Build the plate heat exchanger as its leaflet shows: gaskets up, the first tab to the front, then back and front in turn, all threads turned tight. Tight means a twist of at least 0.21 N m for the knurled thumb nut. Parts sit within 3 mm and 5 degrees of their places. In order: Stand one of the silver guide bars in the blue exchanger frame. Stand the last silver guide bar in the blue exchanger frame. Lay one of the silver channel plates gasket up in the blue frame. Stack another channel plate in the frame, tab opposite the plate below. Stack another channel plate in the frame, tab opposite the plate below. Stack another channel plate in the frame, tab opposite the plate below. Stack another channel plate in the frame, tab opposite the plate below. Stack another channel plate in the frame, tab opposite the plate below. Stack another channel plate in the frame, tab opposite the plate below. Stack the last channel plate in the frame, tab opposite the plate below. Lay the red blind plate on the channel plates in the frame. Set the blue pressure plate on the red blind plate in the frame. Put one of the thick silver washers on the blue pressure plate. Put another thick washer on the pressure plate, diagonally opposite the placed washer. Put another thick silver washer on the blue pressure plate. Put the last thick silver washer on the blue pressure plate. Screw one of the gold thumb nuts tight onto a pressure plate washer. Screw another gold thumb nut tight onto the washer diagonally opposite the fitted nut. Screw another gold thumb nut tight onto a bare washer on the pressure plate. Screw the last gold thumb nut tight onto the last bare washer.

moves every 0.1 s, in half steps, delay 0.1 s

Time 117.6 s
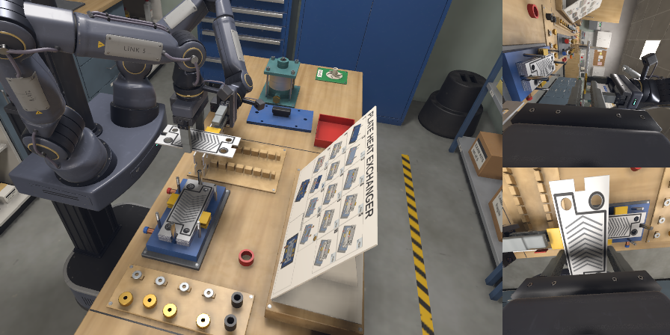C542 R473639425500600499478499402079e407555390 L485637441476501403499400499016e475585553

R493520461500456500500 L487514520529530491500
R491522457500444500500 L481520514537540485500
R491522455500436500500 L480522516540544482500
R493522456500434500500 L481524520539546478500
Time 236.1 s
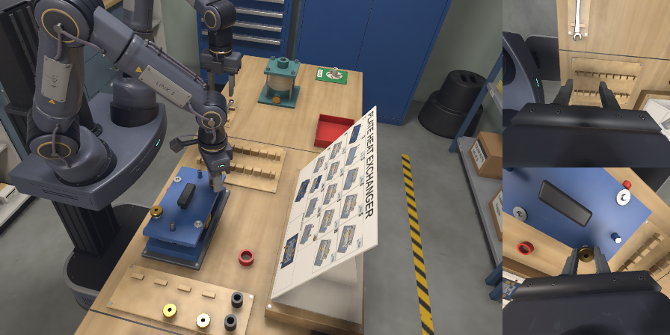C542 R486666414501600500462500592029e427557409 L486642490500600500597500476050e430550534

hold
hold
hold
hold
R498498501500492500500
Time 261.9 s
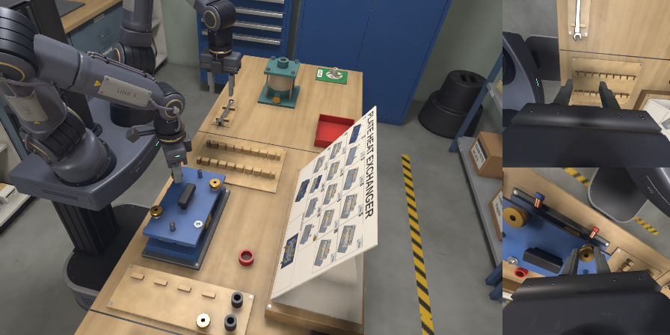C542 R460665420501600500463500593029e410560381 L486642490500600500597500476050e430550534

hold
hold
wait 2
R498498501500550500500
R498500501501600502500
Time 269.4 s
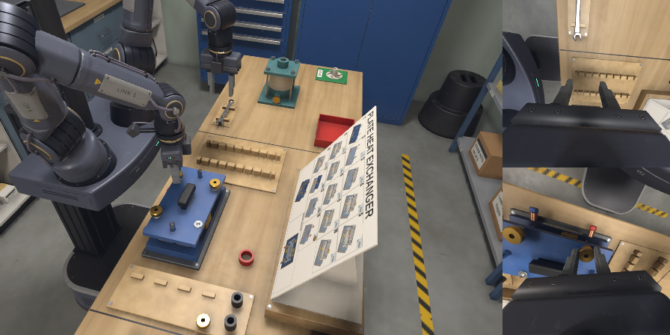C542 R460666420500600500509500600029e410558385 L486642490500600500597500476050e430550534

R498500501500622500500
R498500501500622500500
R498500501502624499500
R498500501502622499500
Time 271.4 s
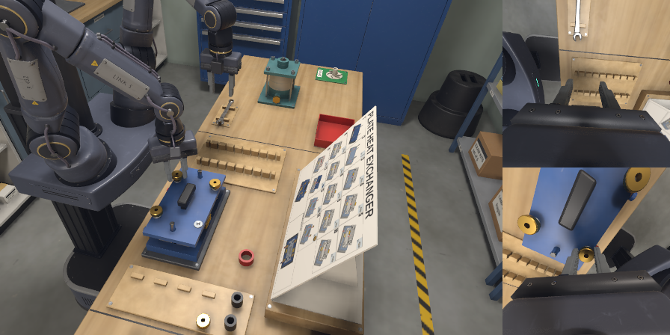C542 R461666420501600500403500474029e408552402 L486642490500600500597500476050e430550534

R497500503502622499500
R499500502500624500500
R499500502500622500500
R499500502502614499511
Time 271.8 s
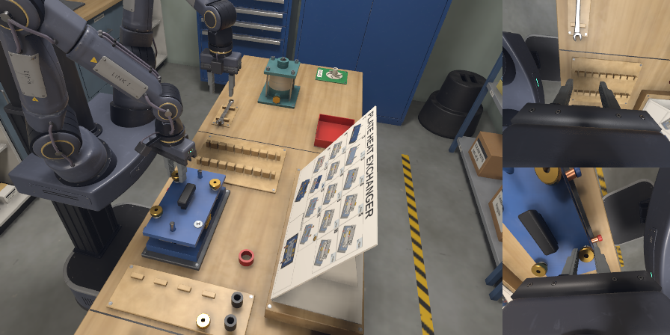C542 R460666420500600500419500559029e408550406 L486642490500600500597500476050e430550534

R498500501500570500500
R498500501500528500500
hold
R498498501500492500500
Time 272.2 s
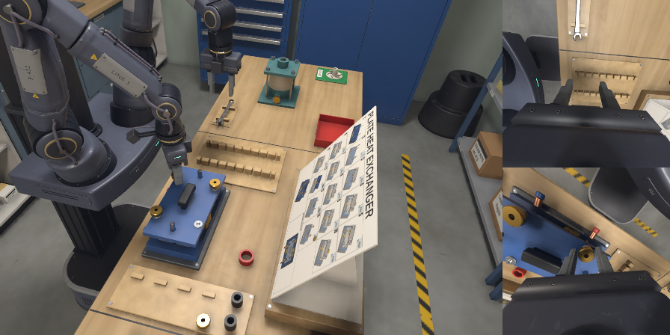C542 R460666420500600500462500593040e408550410 L486642490500600500597500476050e430550534

R498498501500450500500
R498498501500404500500
R498500501500382500500
R498498501500380500500
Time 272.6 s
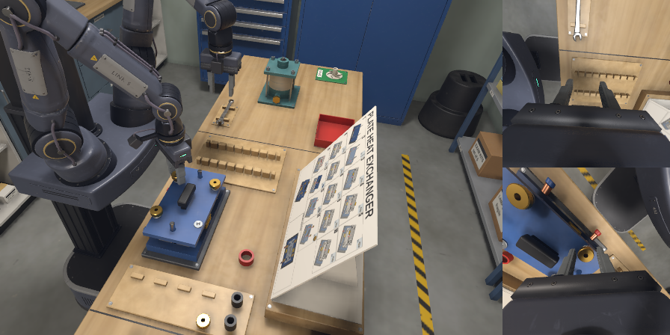C542 R460666421500600500432500573040e408550408 L486642490500600500597500476050e430550534

R498498501500378500500
R500498500499380498500
R500500500499378498500
R498500501500380500500
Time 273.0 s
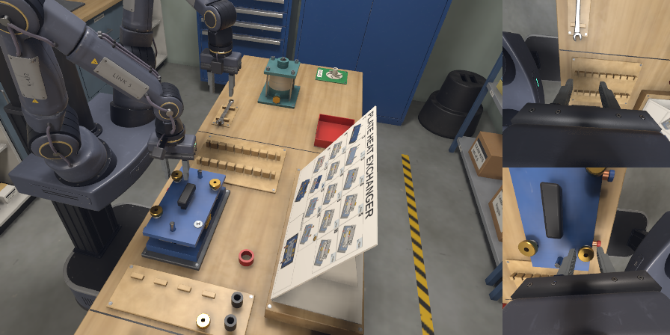C542 R460666421500600500400500493040e408551403 L486642490500600500597500476050e430550534

R498500501500378500500
R498498499500378500500
R498498499500378500500
R498498501500380500500
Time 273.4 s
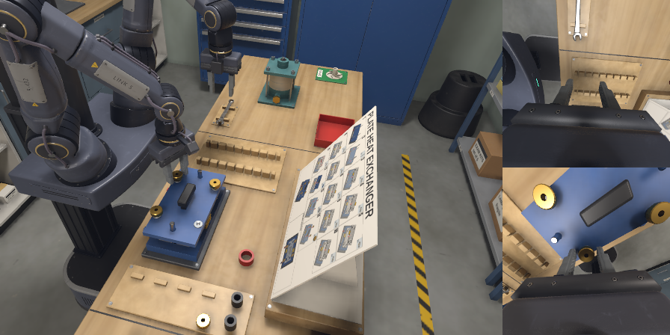C542 R460666420500600500452501412040e409553398 L486642490500600500597500476050e430550534

R498500501500380500500
R498500501499378498500
R498500501499380498500
R498498501500376500500
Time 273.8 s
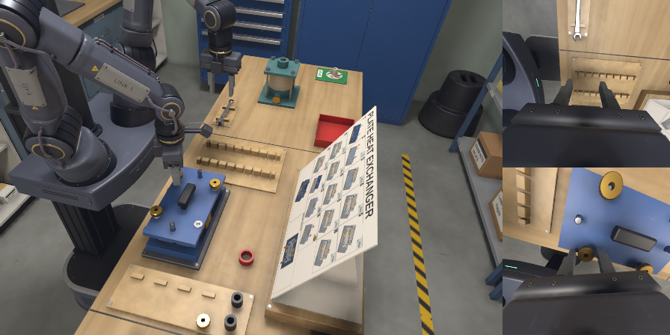C542 R460666420501600501527501404040e409554395 L486642490500600500597500476050e430550534

R498498501498380501500
R498498501499380498500
R498500501499376498500
R498500501500376500500
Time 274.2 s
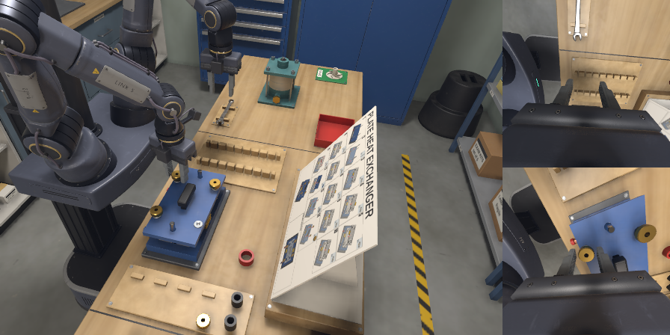C542 R460666420501600501596500473040e409555391 L486642490500600500597500476050e430550534

R498500501500380500500
R498498501500378500500
R498498501499380498500
R500498500499380498500
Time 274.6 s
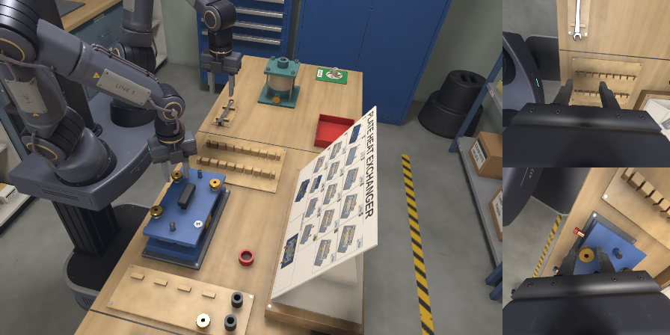C542 R460666420500600501587500549040e410556388 L486642490500600500597500476050e430550534

R498500501499378498500
R498500501500380500500
R498500501500378500500
R498498501499388498461
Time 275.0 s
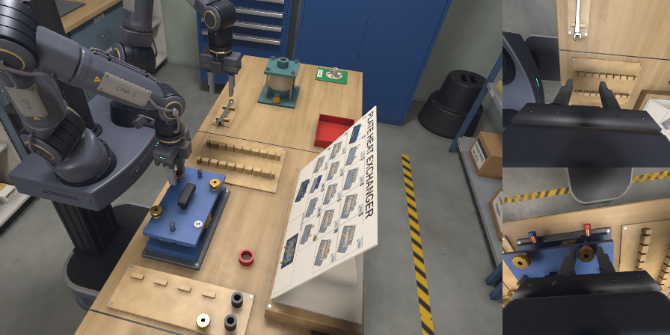C542 R460666420500600501516499599040e410558385 L486642490500600500597500476050e430550534

R498498501499430498500
R498498501500472500500
hold
R498500501500500500500
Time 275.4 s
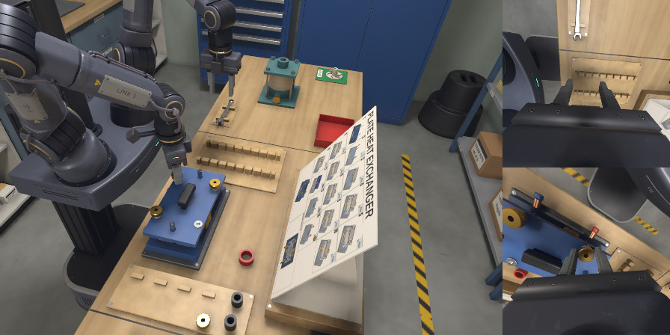C542 R460666420500600501463499593029e411560382 L486642490500600500597500476050e430550534

hold
hold
hold
R498500501500550500500
R498500501500600500500
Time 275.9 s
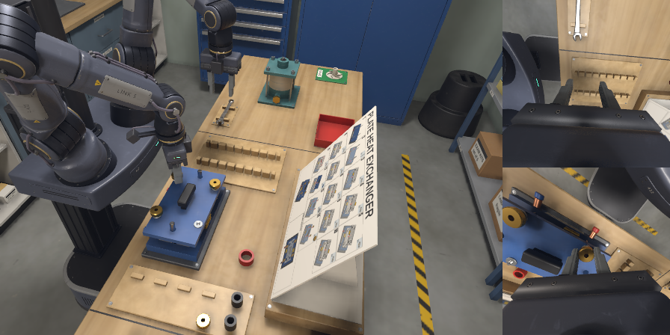C542 R460666420500600501466499594028e411560382 L486642490500600500597500476050e430550534

R498500501500620500500
R498500501500622500500
R498500501501624502500
R498500501501622502500
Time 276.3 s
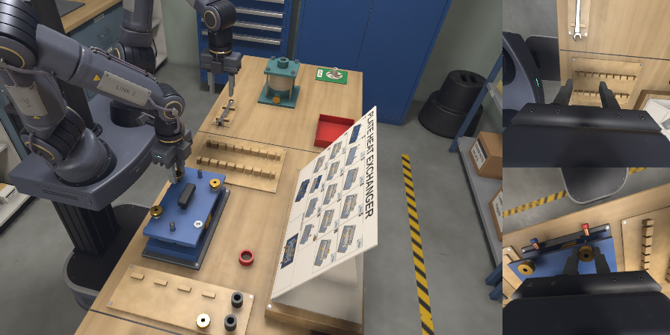C542 R460666420501600500551499586028e410558386 L486642490500600500597500476050e430550534

R498500501500620500500
R498500501500620500500
R498500501500624500500
R498500501500624500500
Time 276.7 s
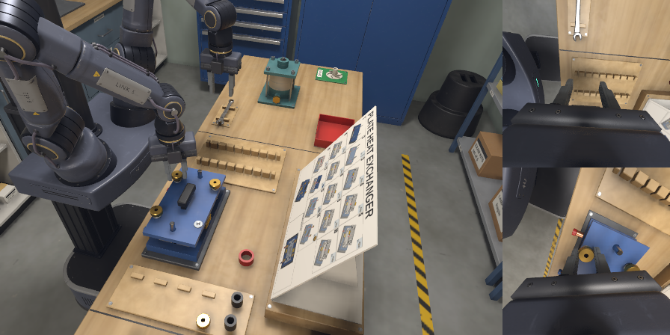C542 R461666421501600500600499503028e410555391 L486642490500600500597500476050e430550534

R498500499500622500500
R498500499500624500500
R498500499500624500500
R498500501502624499500
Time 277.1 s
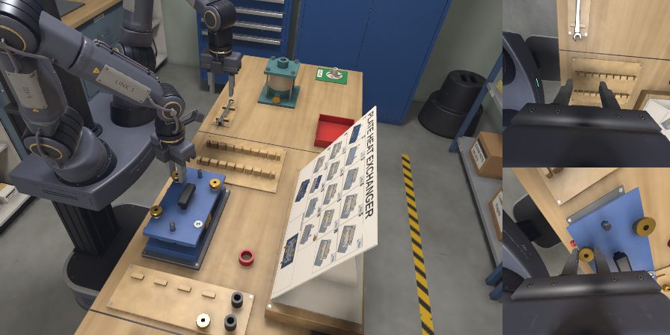C542 R461666420501600500573500431028e409554393 L486642490500600500597500477050e430550534

R496500501502620499500
R496500501501620502500
R496500501501624502500
R496500501502624501500
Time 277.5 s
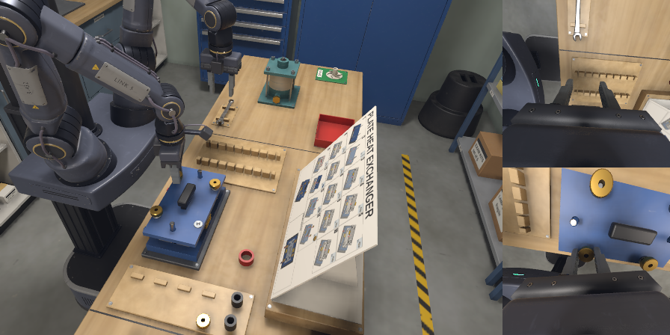C542 R461666420500600500492500400028e409553397 L486642490500600500597500476050e430550534

R496500501502622499500
R496500501502622499500
R496500501502620499500
R496500501502624501500
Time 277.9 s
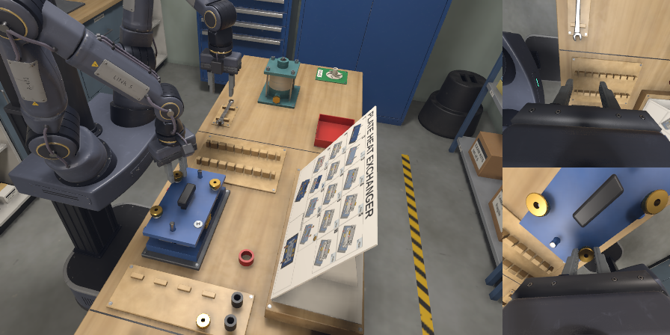C542 R461666420501600500417501444028e409552400 L486642490500600500597500476050e430550534

R496500501502620501500
R496500501500622500500
R498500501500624500500
R498500501500622500500
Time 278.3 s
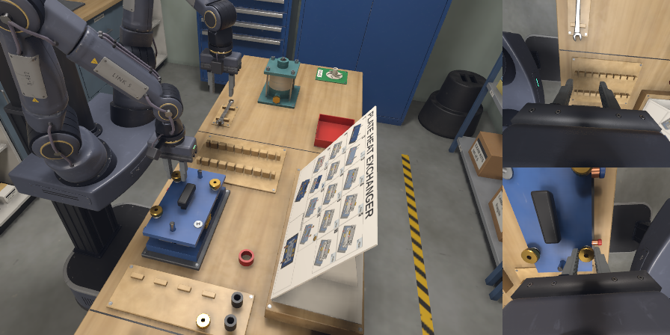C542 R461666420501600500405500530028e408551405 L486642490500600500597500476050e430550534

R498500501500620500500
R498500501500614500511
R498500501500574500500
R498500501500528500500e500498515
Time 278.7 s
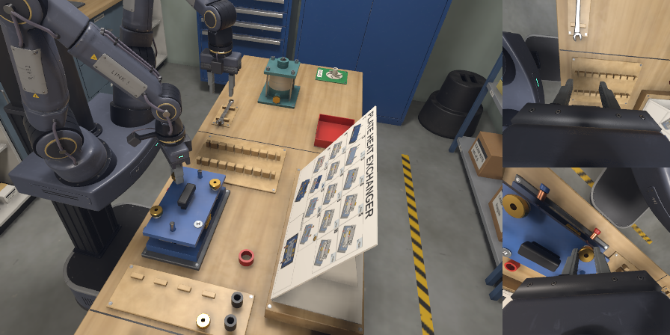C542 R460666420501600500460500592028e408550411 L486642490500600500597500476050e430550534

hold
hold
hold
R498498501500492500500
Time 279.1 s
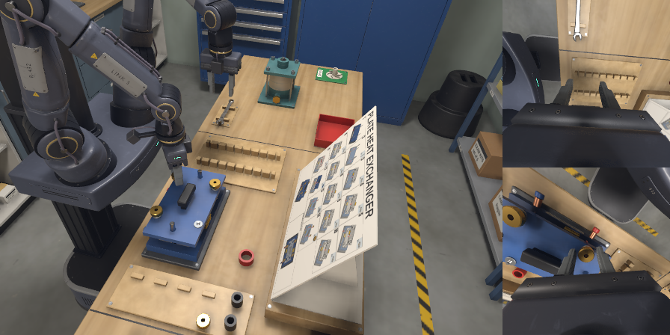C542 R460667420501600500462500593039e408550412 L486642490500600500597500476050e430550534

R498498501500450500500
R498498501500406500500
R498498501500384500500
R498500501500378500500
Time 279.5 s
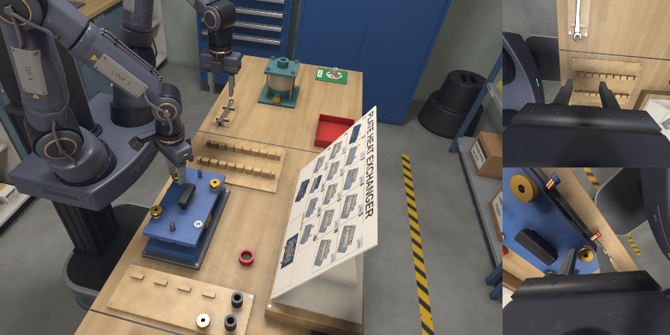C542 R460666421500600500425500566039e408550409 L486642490500600500597500476050e430550534

R498500501500380500500
R498498499500378500500
R498498499500380500500
R500500500500378500500
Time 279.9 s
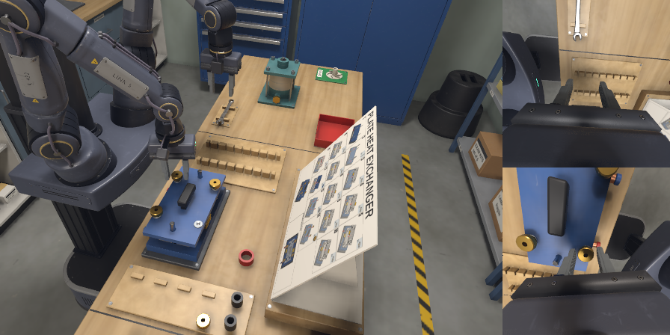C542 R460666420500600500401500484039e408551404 L486642490500600500597500476050e430550534

R500500500500376500500
R498498501500378500500
R498498501499380498500
R498500501500378500500
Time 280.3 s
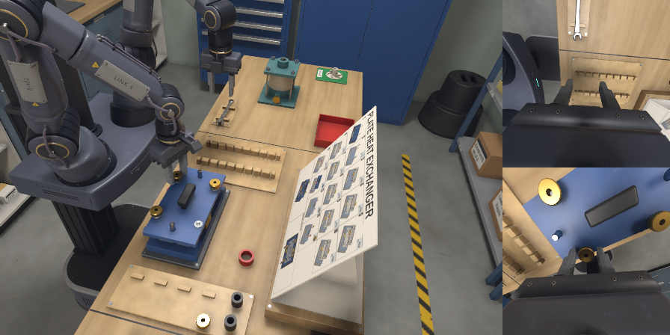C542 R460666420500600500453500412039e409552400 L486642490500600500597500476050e430550534

R498500501500380500500
R498498501500376500500
R498498501499378498500
R498500501500378500500
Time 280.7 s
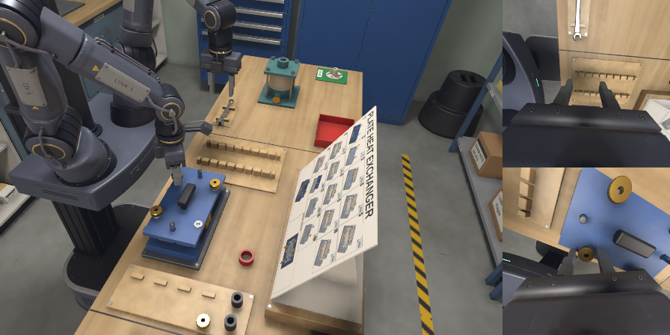C542 R460666420500600500539500408039e409553396 L486642490500600500597500476050e430550534

R498500501500380500500
R498498501500376500500
R498498501499378498500
R498500501499376498500
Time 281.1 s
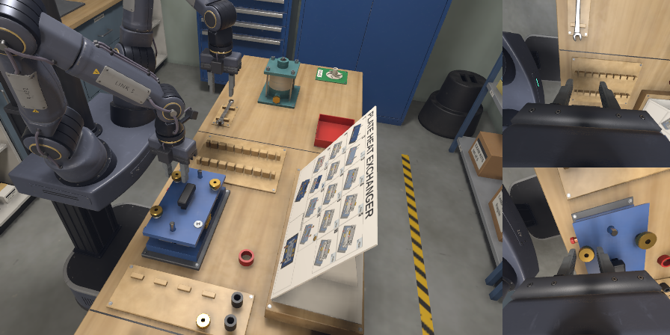C542 R460666420500600501596500472039e409555393 L486642490500600500597500476050e430550534

R498500501500378500500
R498498501500380500500
R498498501499376498500
R498500499499376498500
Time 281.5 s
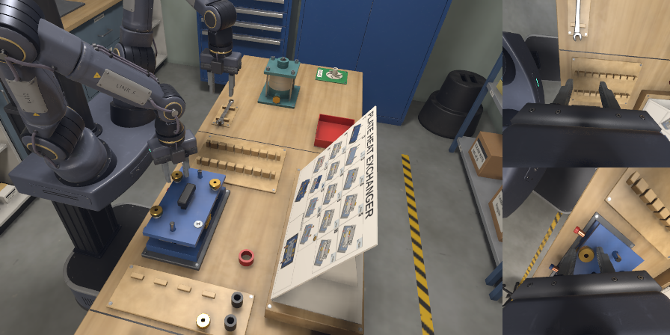C542 R460666421500600501582499557039e410556389 L486642490500600500597500476050e430550534

R498500501500376500500
R500498500500378500500
R500498500499376498500
R498500501499386498461
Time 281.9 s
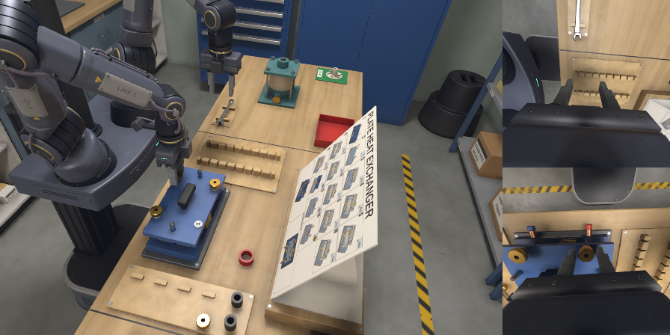C542 R461666420500600501505499600039e411558385 L486642490500600500597500476050e430550534

R496500501500430500500
R498498501500472500500
hold
hold
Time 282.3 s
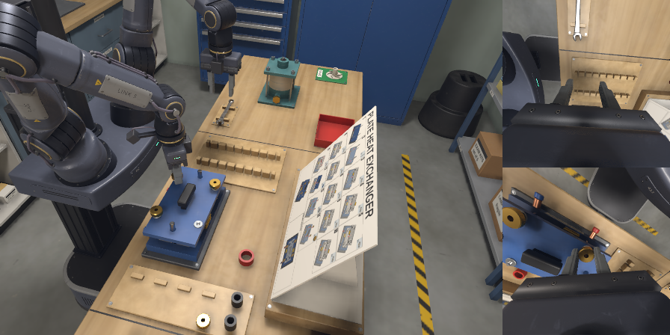C542 R460666420500600501463500593028e411559383 L486642490500600500597500476050e430550534

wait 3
R498498501500542500500
R498498501500584500500
R498498501500604500500
R498498501500604500500
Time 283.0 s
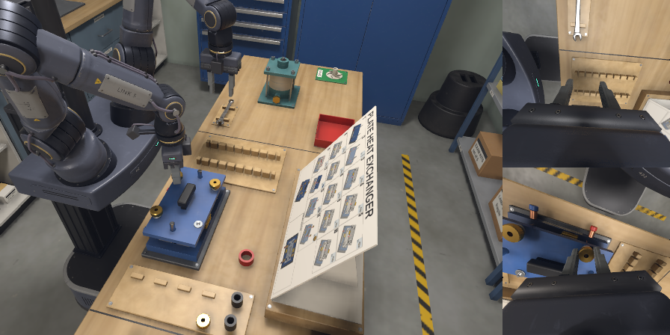C542 R460667420500600500502500600028e410558385 L486642490500600500597500476050e430550534

R498498501500602500500
R498498501500604500500
R498498501500606500500
R498498501500604500500
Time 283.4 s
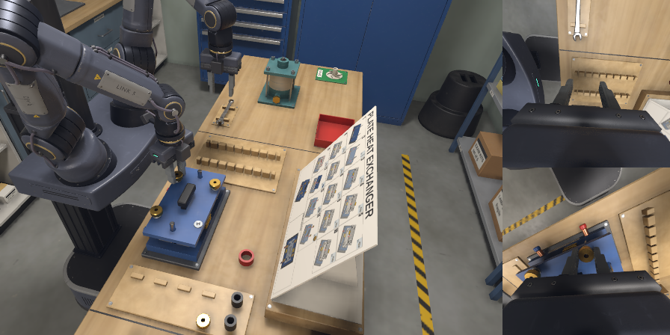C542 R460667421501600500563499578028e410557388 L486642490500600500597500477050e430550534

R498498501502604499500
R498498499502604499500
R498498499500602500500
R498498499500602500500
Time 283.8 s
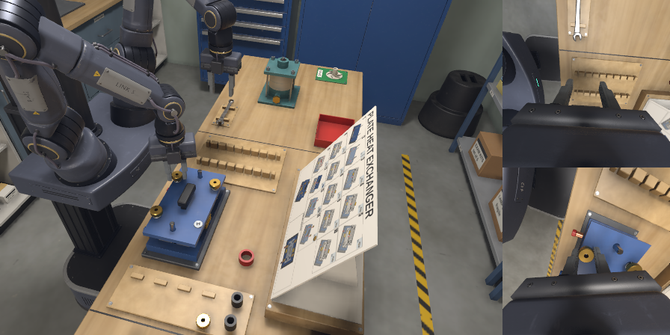C542 R460667421501600500599499512028e410555391 L486642490500600500597500476050e430550534

R498498499500602500500
R498498499501602502500
R498498501501602502500
R498498501500606500500
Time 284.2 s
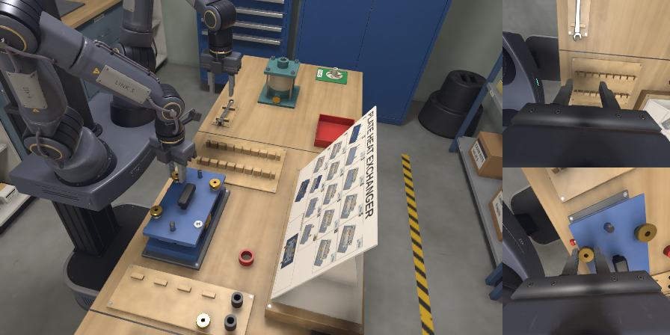C542 R461667420501600500581500442027e409554394 L486642490500600500597500476050e430550534

R498498501500602500500
R498498501502602499500
R498498501502604499500
R498498501502604499500
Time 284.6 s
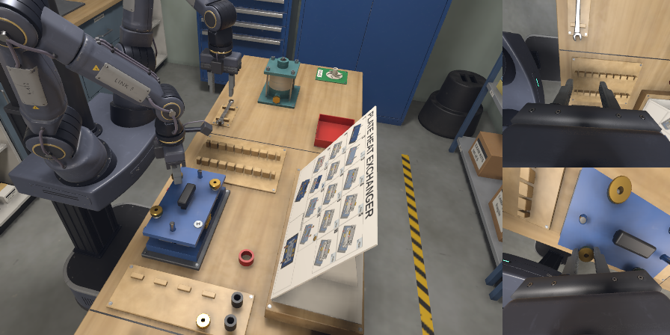C542 R460667420501600500518500402027e409553397 L486642490500600500597500476050e430550534

R498498501502602499500
R498498501502600499500
R498498501502584499500
R498498501502566499500
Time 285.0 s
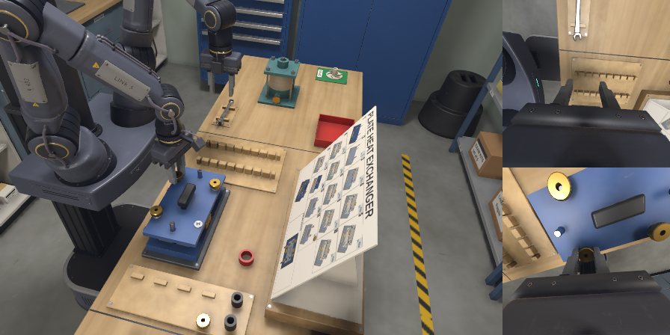C542 R460667420500600500440500420027e409552401 L486642490500600500597500476050e430550534

R498498501502558499500
R498498501502554499500
R498498501502554499500
R498498501502554499500
